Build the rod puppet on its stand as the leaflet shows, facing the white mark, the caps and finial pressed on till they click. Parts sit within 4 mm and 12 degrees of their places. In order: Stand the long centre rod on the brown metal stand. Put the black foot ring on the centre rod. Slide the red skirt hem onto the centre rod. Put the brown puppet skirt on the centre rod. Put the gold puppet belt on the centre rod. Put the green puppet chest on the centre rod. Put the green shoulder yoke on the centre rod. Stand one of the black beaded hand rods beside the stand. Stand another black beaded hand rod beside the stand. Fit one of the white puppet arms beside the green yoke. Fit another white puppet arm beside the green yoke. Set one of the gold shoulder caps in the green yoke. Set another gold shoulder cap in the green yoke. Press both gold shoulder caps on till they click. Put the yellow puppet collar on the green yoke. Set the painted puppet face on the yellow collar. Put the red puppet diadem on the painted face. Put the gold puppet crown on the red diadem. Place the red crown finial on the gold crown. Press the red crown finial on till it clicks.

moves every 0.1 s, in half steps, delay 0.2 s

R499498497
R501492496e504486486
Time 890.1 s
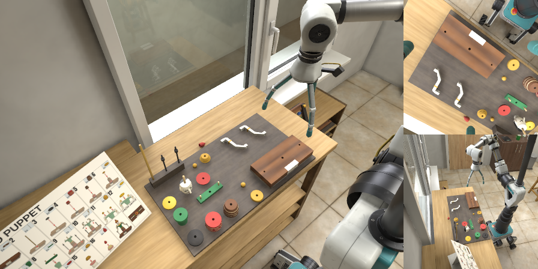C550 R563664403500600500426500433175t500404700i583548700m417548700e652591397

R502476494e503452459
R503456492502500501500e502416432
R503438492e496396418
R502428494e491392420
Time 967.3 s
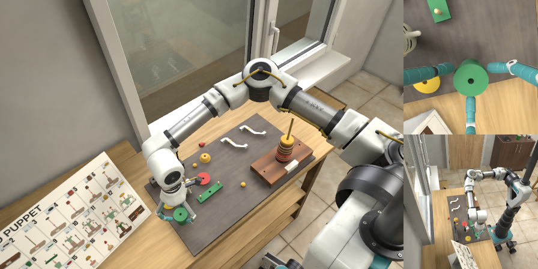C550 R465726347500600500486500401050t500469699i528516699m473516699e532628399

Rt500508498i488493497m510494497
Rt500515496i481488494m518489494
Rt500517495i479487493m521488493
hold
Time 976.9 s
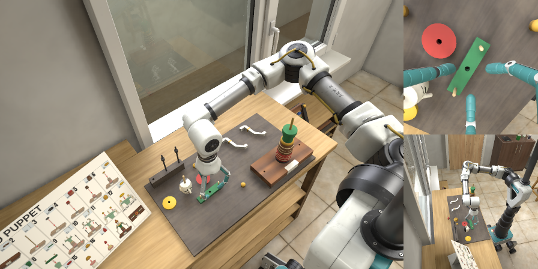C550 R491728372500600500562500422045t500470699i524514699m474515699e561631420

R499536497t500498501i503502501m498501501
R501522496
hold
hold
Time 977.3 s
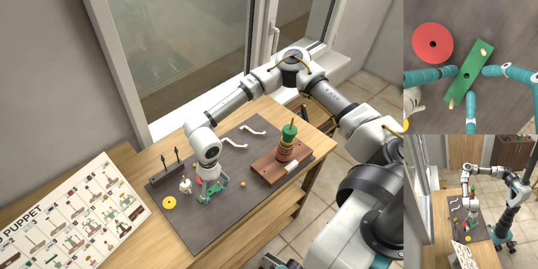C550 R491735372500600500562500422043t500471699i524514699m476514699e560635420

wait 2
Rt500505500i496497500m504498500
Rt500511500i491494500m509495500
Rt500512500i490494500m510494500
Rt500502499i497498499m502498499
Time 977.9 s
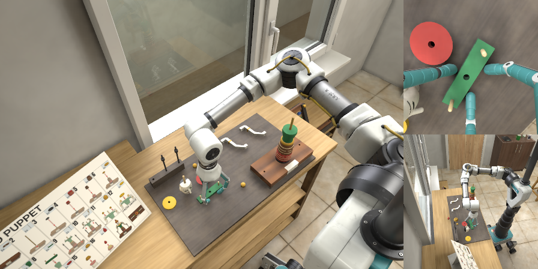C550 R492736372500600500562500422039t500474699i522513699m477513699e560635420

Rt500506497i495495497m504495497
Rt500511496i491492496m509492496
Ri493492497m508492497
Rt500513497i494491498m506492498
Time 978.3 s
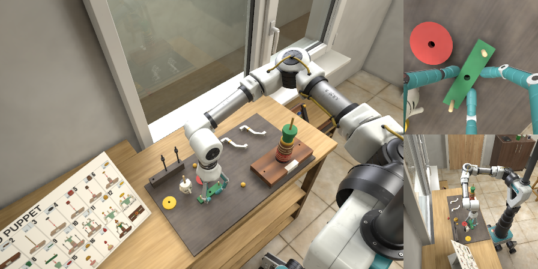C550 R492736372500600500562500422029t500476699i516511698m483511698e560635420

R499486497t500512497i497491498m502492499
R499466497i493493497m506493498
R509438501
R524412506
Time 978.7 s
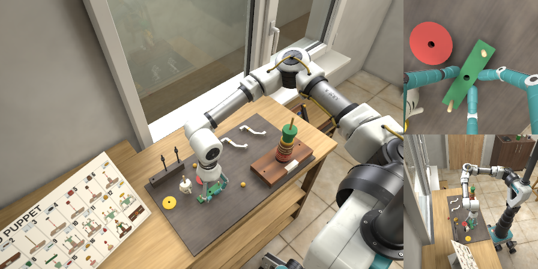C550 R492735372500600500562500422024t500476699i512510698m488510698e561634420

R549392516
R576382526
R596378532
R608380535i498493499m502493498e635444524
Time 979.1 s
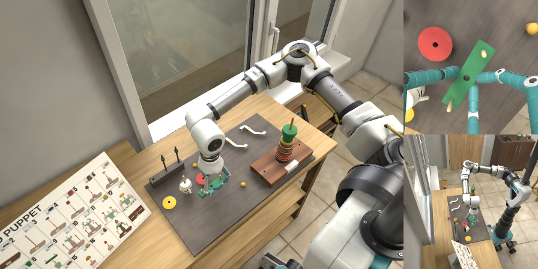C550 R496722373500600500562500422021t500476699i509510696m491510697e569626423

R616382535e642450517
R617384536e648454508
R617384536501502498500e650462501
R616384538
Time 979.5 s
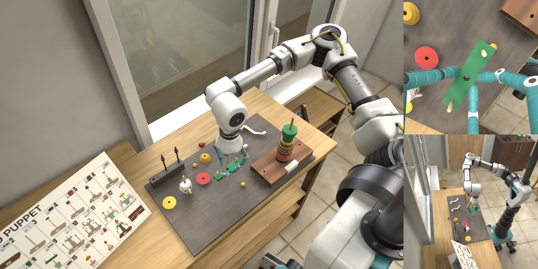C550 R513703379499600500562501422021t500477699i509510697m491510697e591617426

R616382538
R617382536499502497500i498492498
R617382536
R617384536
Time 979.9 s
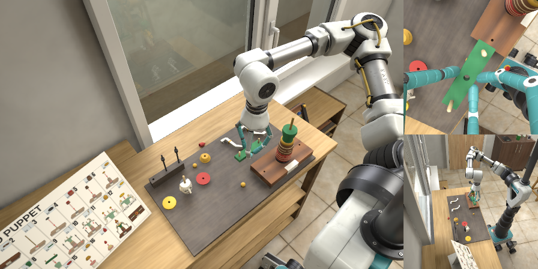C550 R532685386499600501561501421021t500476699i509510697m491510697e615614424

R615388537
R613396536m501492499e612514464
R605424533
R591466529i499491499
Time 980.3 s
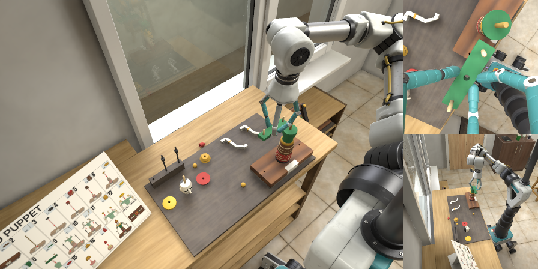C550 R550667392499600500561501421021t500476699i509510697m491510697e635615419

R568506521499502497500
R540532512
R519534503
R506524499501500498500
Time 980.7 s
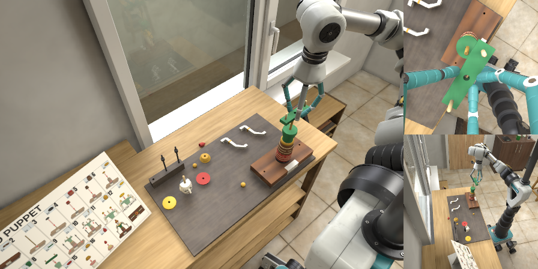C550 R565661397499600500560500420021t500476699i509510697m490510697e646620415

hold
hold
hold
hold
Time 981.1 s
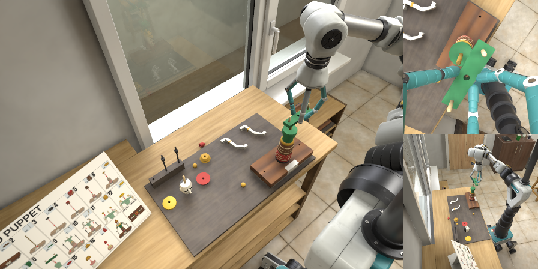C550 R566665398500600500560500420021t500476699i509510697m490510697e648622415

R496502507504500501500
R492506516508498503500
R490508522509498504500i499490498m500492499
R492508519
R494508513
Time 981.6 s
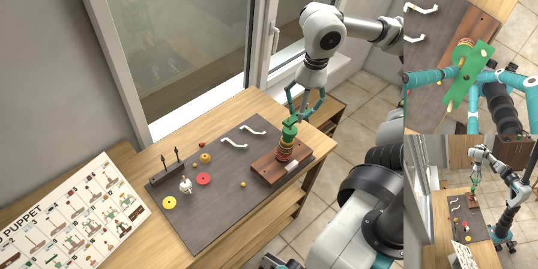C550 R565667400499600503561503421021t500476699i509510697m490510697e648622415

R497510505
R497512501502500501500
R498514499
R499516497
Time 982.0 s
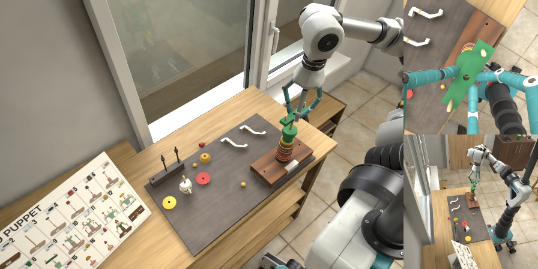C550 R565668402498600504561504421021t500476699i509510697m490510697e648623415

R499522497
R498528496
R498536496
R499546497
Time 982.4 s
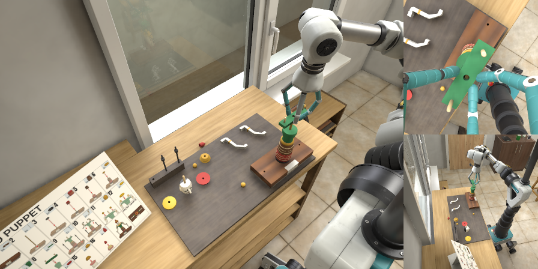C550 R564672402498600505561505421021t500476699i509510697m490510697e649624415

R501554496
R501550496
R501542496
R499526497
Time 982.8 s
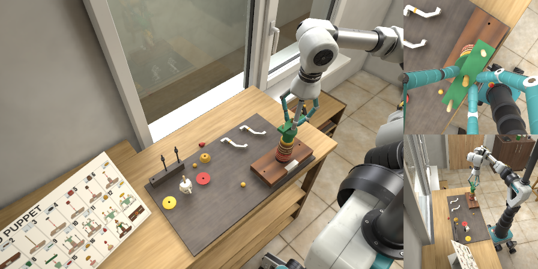C550 R564680402498600505561505421021t500476699i509510697m490510697e650627415

hold
hold
hold
hold
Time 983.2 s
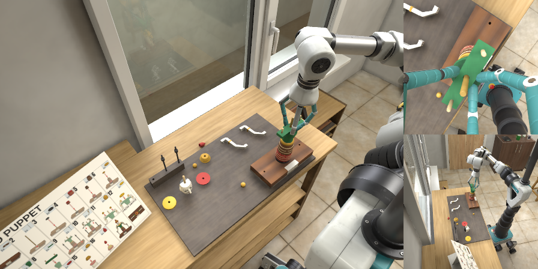C550 R564684402498600505561505421021t500476699i509510697m490510697e651629414

Rt500506498i500495499m500496499
Rt500499500i500500501m500500501
Ri501501500m499501500
Rt500499500i502501500m498501500
Rt500499500i503501500m497501500
Rt500498500i503501500m497501500
Rt500497500i503501500m497501500
Rt500498500i506502501m494502501
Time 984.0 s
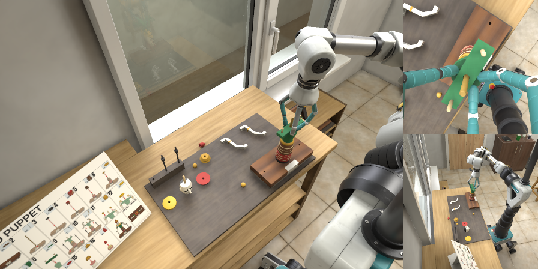C550 R564684402498600505561505421028t500473700i512512697m487512697e651629414

Rt500501500i508502501m492502501
Ri508501502m493501502
R499484497i506500501m495500501
R498462496e503484495
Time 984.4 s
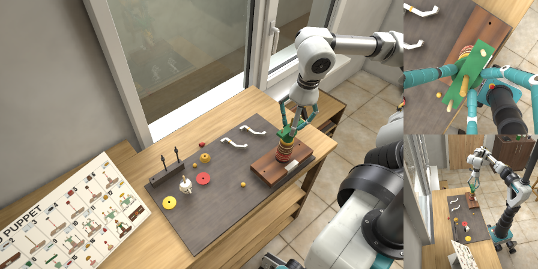C550 R564684402498600505561505421038t500472700i520514699m479514699e651629414

R492430497e491470499
R483398496
R454386496
R413394498498498499500
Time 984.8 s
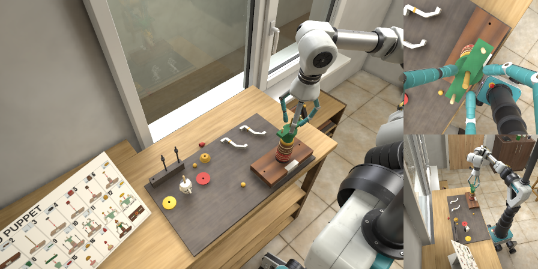C550 R563675403498600505561505421041t500472700i523513699m477513699e649625415

R372430497
R346476497498496499500
R335518497498496499500e355460531
R334546498498496499500e355472524
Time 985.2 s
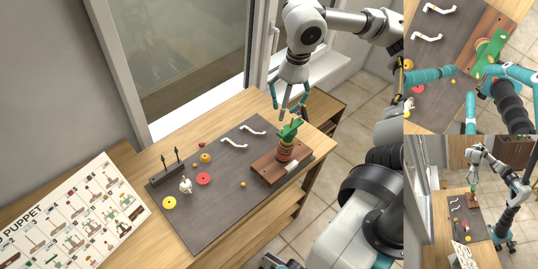C550 R547662403498600504561504421041t500472700i523513699m477513699e631613420

R334558498498496499500
R335564499499496502500
R335566499499494502500
R335566499
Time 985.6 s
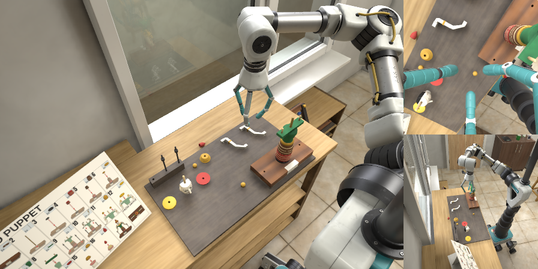C550 R521670403500600502563501423041t500472700i523513699m477513699e605609423

R335566499499494502500
R334566498
R338566499499496502500
R342564499499496502500
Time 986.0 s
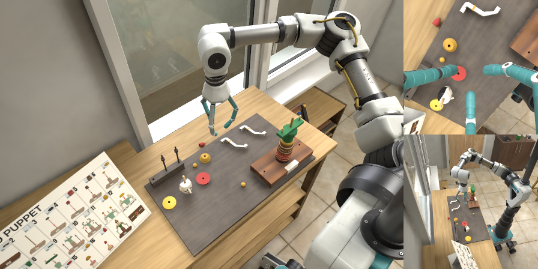C550 R494681403501600501566500425041t500472700i523513699m477513699e580612422

R357560499
R376556500501496503500
R402548500
R429542499
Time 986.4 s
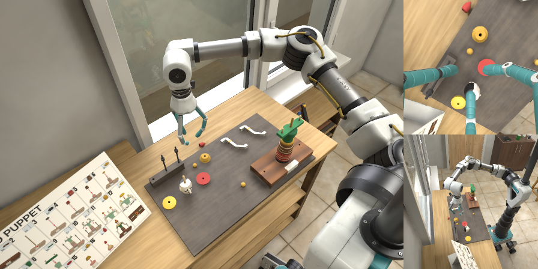C550 R470691403501600499567499426041t500472700i523513699m477513699e558618416

R455530499
R475518498
hold
hold
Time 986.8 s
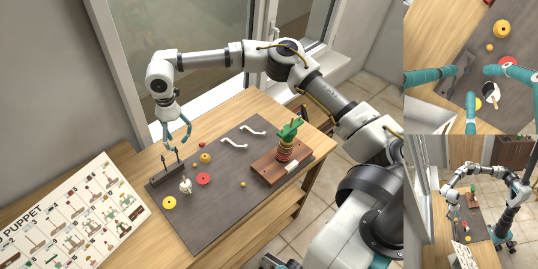C550 R461696403500600500568499426041t500472700i523513699m477513699e550622412

hold
hold
R501514496t500506500i496497500m504498500
R501530496t500511500i491495500m509495500
R501544496t500504499i495497499m505497499e496518502
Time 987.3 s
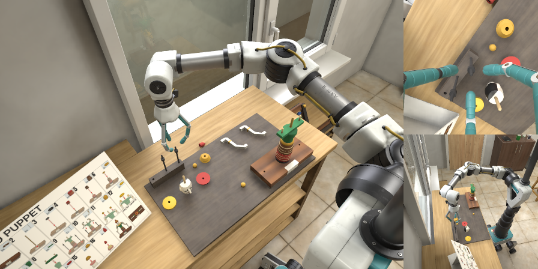C550 R460697403500600500568500426038t500474700i522513699m478513699e549622412

R499548497t500501500i499500500m500500501
R501542496t500503500i498499500m502499500
R501532496t500504499i496498499m504498499
R501520496t500501500i500500501m502499500
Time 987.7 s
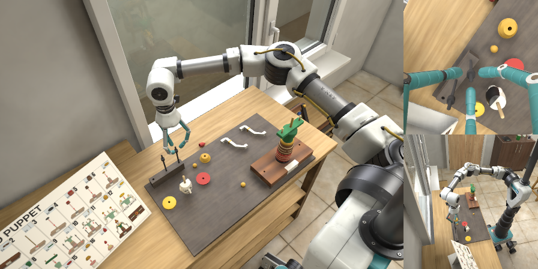C550 R460705403500600500568500426026t500481699i517510699m483510700e549625412

Rt500501500i500500501m501499500
Rt500505499i495497498m505497498
Rt500500501i498499499m501499500
Rt500503499i495497498m505497499
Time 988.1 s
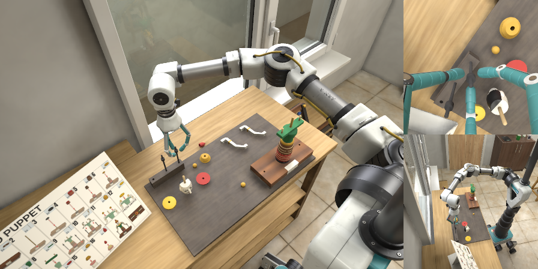C550 R460707403500600500568500426018t500485699i514508699m487508698e549626413

Rt500498501i502501502m498501502
hold
Rm497502501
hold
hold
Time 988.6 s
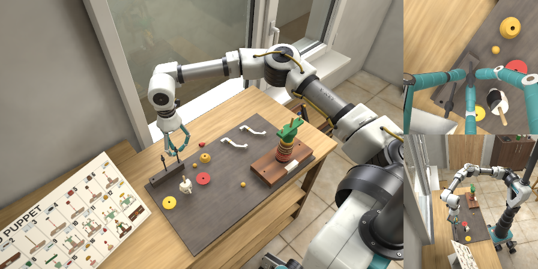C550 R460707403500600500568500426017t500484699i513508699m487507699e549626413

hold
hold
hold
hold
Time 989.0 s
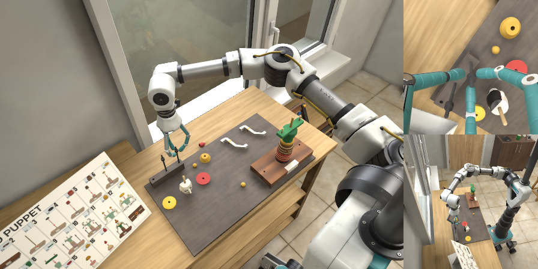C550 R460707403500600500568500426019t500484700i514508700m486508700e549626413

Rt500505500i495497500m504497500
hold
Rt500505500i495497500m504498500
Rt500502499i497498499m503499499
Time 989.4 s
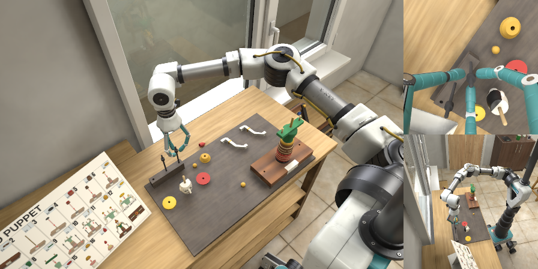C550 R460707403500600500568500426013t500487700i511506700m488507700e549626413

Rt500507497i491494496m509495496
Rt500512495i484491492m516491493
Rt500513495i482490492m517490493
Rm517490493
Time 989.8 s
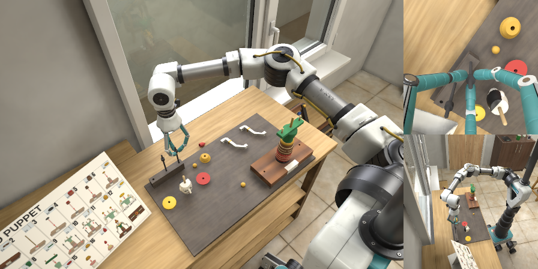C550 R460707403500600500568500426010t500489699i510505700m489506699e549626413

R501486498
R501466498
R501432498
R504398498
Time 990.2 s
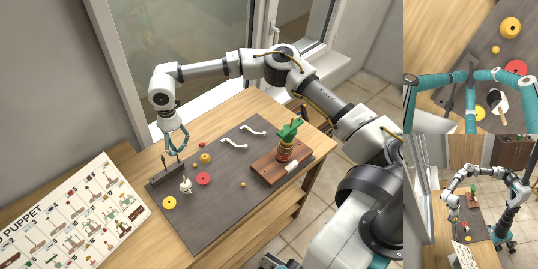C550 R460707403500600500568500426008t500490699i509505699m490506699e549626413

R516372498
R540356500
R574356503500498500500
R607368508500496500500
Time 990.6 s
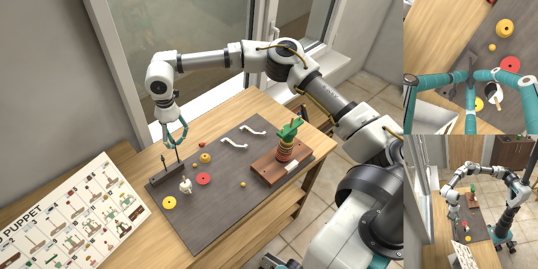C550 R461691403500600500568500426008t500490699i509505699m490506699e552617412

R634390511500492500500
R652412513498490499500
R662428513499490497500e648474537
R668438514499490497500e652480531
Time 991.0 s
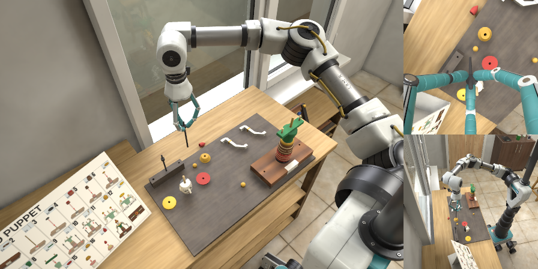C550 R475673405499600500569501428008t500490699i509506699m490506699e564610416

R669442513499488497500
R670444511499488497500
R670446511499488497500
R669448513499488497500
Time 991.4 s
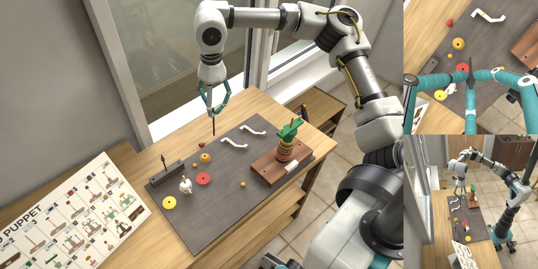C550 R505661408499600500574501432008t500490699i509506699m490506699e595606422

R669446513499488497500
R670446514499488497500
R670448514499488497500e650532476
R670448514498490499500e643534467
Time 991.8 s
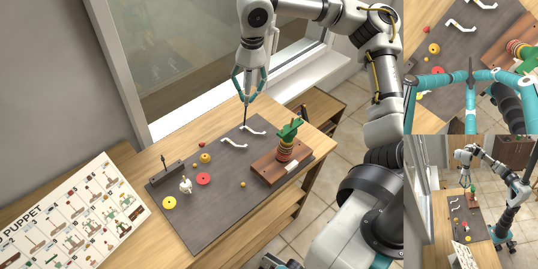C550 R528654410499600500577501437008t500490699i509506699m490506699e613608422

R660456512498490499500e636526458
R638468509499492497500e622518453
R615482506499492497500e608510449
R599490505501492498500e596504446
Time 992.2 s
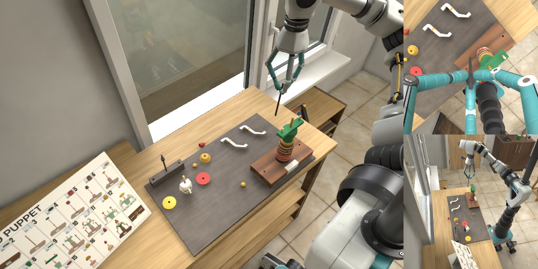C550 R558646413498600500581501442008t500490699i509506699m490506699e641613416

R595522505e596530448
R595564505e595568454
R575612502
R545646501
